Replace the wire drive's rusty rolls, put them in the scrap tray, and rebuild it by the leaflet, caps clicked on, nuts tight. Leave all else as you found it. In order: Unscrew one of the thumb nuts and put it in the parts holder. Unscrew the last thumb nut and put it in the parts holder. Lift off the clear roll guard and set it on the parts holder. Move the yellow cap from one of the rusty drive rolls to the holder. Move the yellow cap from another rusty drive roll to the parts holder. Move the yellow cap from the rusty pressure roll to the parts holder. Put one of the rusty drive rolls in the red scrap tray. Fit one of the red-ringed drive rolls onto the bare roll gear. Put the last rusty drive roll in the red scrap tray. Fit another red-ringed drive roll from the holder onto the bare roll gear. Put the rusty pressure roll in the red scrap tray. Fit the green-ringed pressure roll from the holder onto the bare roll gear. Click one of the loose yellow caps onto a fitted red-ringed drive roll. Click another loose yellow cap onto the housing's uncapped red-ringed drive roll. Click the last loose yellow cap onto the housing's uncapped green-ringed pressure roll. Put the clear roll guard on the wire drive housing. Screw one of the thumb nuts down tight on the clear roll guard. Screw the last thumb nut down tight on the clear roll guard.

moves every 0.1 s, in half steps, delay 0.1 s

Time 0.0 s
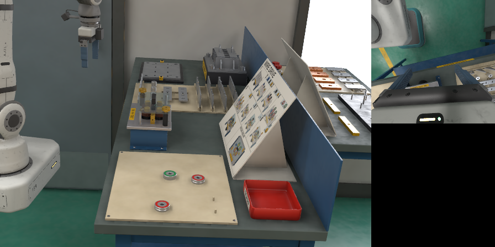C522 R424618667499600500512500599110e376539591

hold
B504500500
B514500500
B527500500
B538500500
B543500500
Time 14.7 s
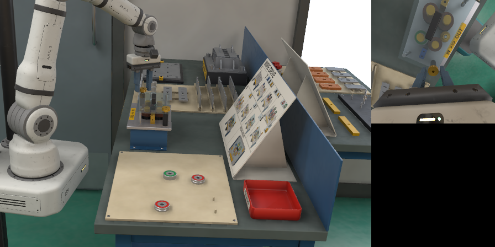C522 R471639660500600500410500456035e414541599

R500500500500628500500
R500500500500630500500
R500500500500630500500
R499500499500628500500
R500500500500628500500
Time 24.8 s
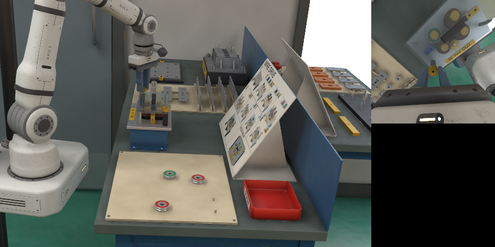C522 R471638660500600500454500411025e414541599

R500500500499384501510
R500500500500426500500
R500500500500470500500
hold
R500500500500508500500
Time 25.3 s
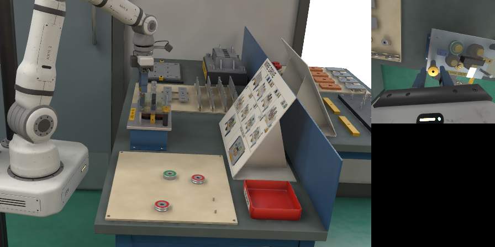C522 R471638660500600501529501404035e413541599

R500500500500546500500
R500500500500590500500
R500500500500618500500
R500500500500626500500
R500500500500628500500
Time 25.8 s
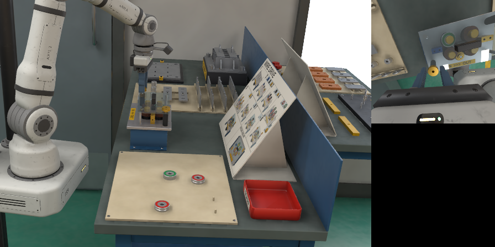C522 R471639660500600500478500403035e414541599

R500500500500628500500
R500500500500628500500
R500498500500628500500
R500498500500630500500
R500500500501630499500
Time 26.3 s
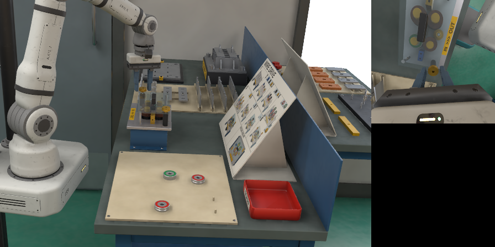C522 R471638660500600500403500477035e414541599

R500500500501628499500
R500500500500628500500
R500500500500628500500
R500500500500628500500
R499500499500628500500
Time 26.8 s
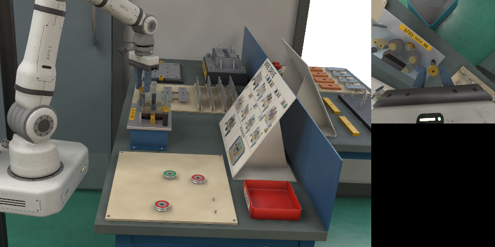C522 R471639660500600500438500578035e414541599

R500500500500628500500
R500500500501628499500
R500498500501630499500
R499498499501630499500
R500500500500628500500
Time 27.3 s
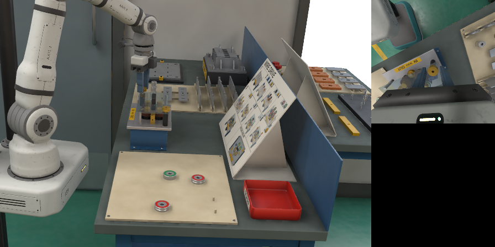C522 R471638660500600500543500590035e413541599

R500500500500628500500
R500500500501628499500
R500500500501626499500
R500500500501614499465
R500500500500574500500
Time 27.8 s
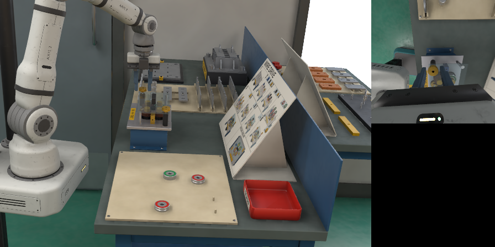C522 R471638660500600500600500500035e414541599

R500500500500530500500
hold
R500500500500492500500
R500500500500454500500
R500500500500410500500
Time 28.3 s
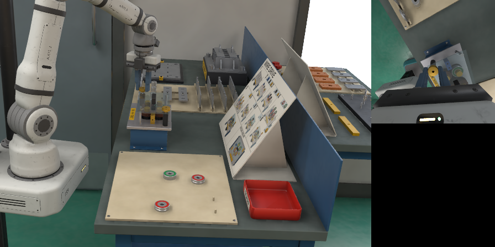C522 R471639660500600500595500470025e414541599

R500500500500382500500
R500500500499374501500
R500500500499372501500
R500500500499370501500
R500500500499370501500
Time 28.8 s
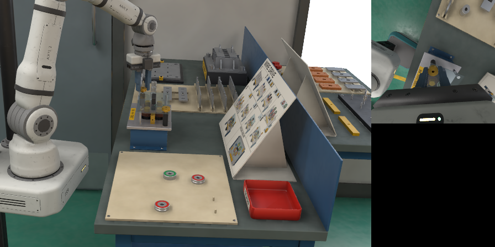C522 R471638660500600500580500560025e414541599

R500500500499372501500
R500500500499372501500
R500500500499372501500
R500498500497372500500
R500498500497372500500
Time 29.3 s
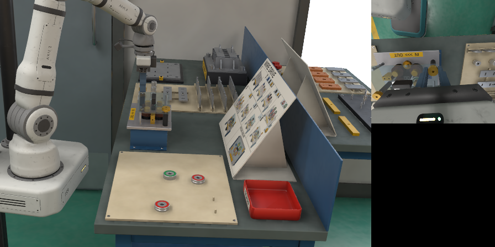C522 R471638660500600501481499598025e413541599

R500500500497370500500
R500500500499370499500
R500500500500372500500
R500500500500372500500
R500500500499372499500
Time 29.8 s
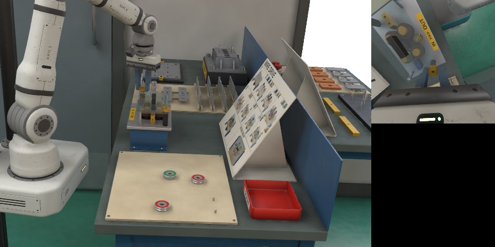C522 R471638660500600500403500525025e414541599

R500500500499370499500
R500500500499372501500
R500500500499372501500
R500500500500372500500
R500500500500372500500
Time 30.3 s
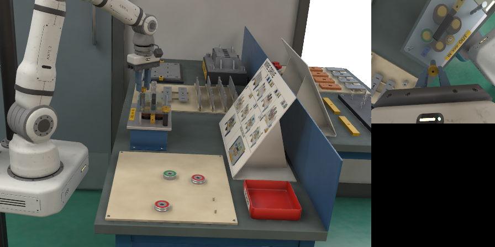C522 R471638660500600500435500424025e414541599

R500500500500374500500
R500498500500382500500
R500496500500410500500
R500492500500440500500
R500494500500470500500
